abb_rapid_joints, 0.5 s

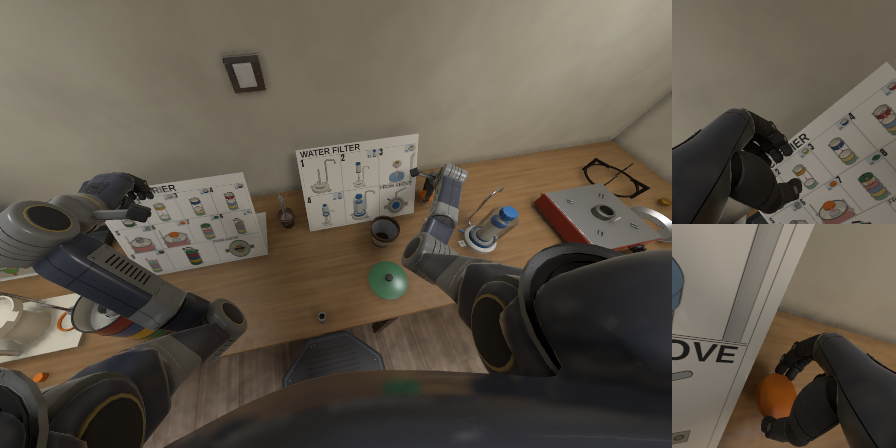R joints 18 41 27 44 -12 -46 -9, 601 -492 50, 0 0 -100, 86 -51 0, 49, tips 15 11 124, 24 74 125, 7 75 126, -10 41 58, -22 40 53. L joints 4 29 29 117 12 -92 -33, 502 350 331, 33 11 -94, -94 1 -33, 27, tips 15 -25 124, 21 -68 125, 4 -68 126, -12 -68 122, -27 -71 109. Torso joints 676. Base. Camera 103 -15 743, 52 -11 -84, -21 -98 0
T_ROB_R: MoveAbsJ [18.5,41.1,27.1,44.3,-12.2,-45.6,-8.8], vmax, fine, tool0;
T_ROB_R: g_MoveTo 48.8;
T_ROB_R: Set_thumb [14.5,10.6,124.2];
T_ROB_R: Set_index [23.7,73.6,125.1];
T_ROB_R: Set_middle [6.6,75.3,125.6];
T_ROB_R: Set_ring [-9.9,41.1,57.7];
T_ROB_R: Set_little [-21.6,40.2,52.6];
T_ROB_L: MoveAbsJ [4.4,29.3,29.2,117.0,12.4,-92.3,-32.6], vmax, fine, tool0;
T_ROB_L: g_MoveTo 27.4;
T_ROB_L: Set_thumb [15.4,-25.4,124.3];
T_ROB_L: Set_index [21.1,-67.9,125.2];
T_ROB_L: Set_middle [4.4,-67.6,125.6];
T_ROB_L: Set_ring [-12.0,-68.0,121.6];
T_ROB_L: Set_little [-27.2,-70.5,109.4];
Set_torso [676.2];
Set_base [0.0,0.0,0.0];

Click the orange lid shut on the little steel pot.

T_ROB_R: MoveAbsJ [14.5,28.5,29.0,75.8,1.4,-66.9,-25.5], vmax, fine, tool0;
T_ROB_R: g_MoveTo 34.2;
T_ROB_R: Set_thumb [15.4,21.5,123.3];
T_ROB_R: Set_index [23.7,67.7,124.0];
T_ROB_R: Set_middle [6.4,70.2,124.6];
T_ROB_R: Set_ring [-9.8,42.3,55.9];
T_ROB_R: Set_little [-21.7,41.5,50.9];
T_ROB_L: MoveAbsJ [4.4,29.3,29.2,116.8,12.4,-92.2,-32.6], vmax, fine, tool0;
T_ROB_L: g_MoveTo 27.3;
T_ROB_L: Set_index [20.9,-68.6,125.8];
T_ROB_L: Set_middle [4.4,-67.5,125.6];
Set_base [-0.2,0.2,0.0];
